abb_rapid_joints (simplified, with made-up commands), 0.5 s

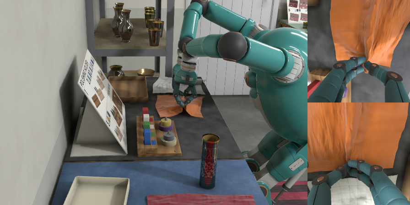R joints 144 47 -111 110 103 -60 80, 475 -34 19, 11 1 -99, 99 9 11, 0, tips 0 -27 144, 12 -15 138, -12 -16 138. L joints 137 73 -101 123 -84 72 -99, 470 166 57, 15 2 -99, -98 -9 -16, 0, tips 0 19 143, 12 8 143, -12 8 143. Torso joints 344. Base. Camera 525 1621 661, 4 -92 -38, -100 -4 1
T_ROB_R: MoveAbsJ [143.7,46.7,-111.2,109.5,103.2,-59.6,79.7], v10, fine, tool0;
T_ROB_R: g_MoveTo 0.0;
T_ROB_R: Set_thumb [0.0,-27.1,144.1];
T_ROB_R: Set_index [11.5,-15.1,137.8];
T_ROB_R: Set_middle [-11.5,-15.6,137.8];
T_ROB_L: MoveAbsJ [137.2,73.1,-101.2,122.8,-84.3,72.4,-98.6], v10, fine, tool0;
T_ROB_L: g_MoveTo 0.0;
T_ROB_L: Set_thumb [0.0,19.5,142.7];
T_ROB_L: Set_index [11.5,7.9,142.7];
T_ROB_L: Set_middle [-11.5,7.7,142.8];
Set_torso [343.8];
Set_base [0.0,0.0,0.0];

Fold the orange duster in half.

T_ROB_R: MoveAbsJ [145.8,48.1,-110.6,113.5,102.2,-59.9,83.2], v40, fine, tool0;
T_ROB_R: Set_thumb [0.0,2.7,131.5];
T_ROB_R: Set_index [11.5,-22.0,133.9];
T_ROB_R: Set_middle [-11.5,-21.7,133.7];
T_ROB_L: MoveAbsJ [137.8,73.7,-100.7,125.3,-84.0,73.0,-96.7], v20, fine, tool0;
T_ROB_L: Set_thumb [0.0,-4.1,131.2];
T_ROB_L: Set_index [11.5,23.4,132.2];
T_ROB_L: Set_middle [-11.5,23.2,132.2];
Set_base [0.3,0.1,0.0];
